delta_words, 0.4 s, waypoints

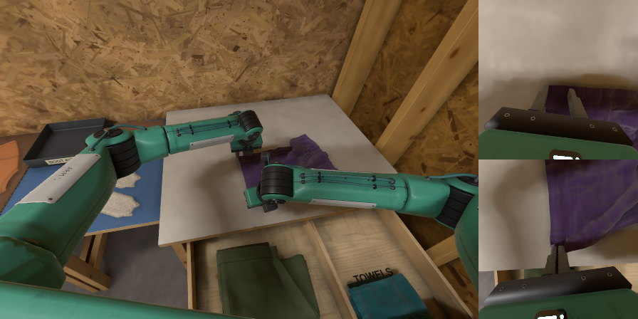R 63 579 358, -10 93 36, 96 -1 28, 3. L 17 611 595, -6 94 33, 98 0 19, 40. Base. Head 7 47. Camera 778, 0 74 68, 100 0 0

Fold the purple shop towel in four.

R right 0 tipaway 0 open 3 L left 3 down 6 B500500500
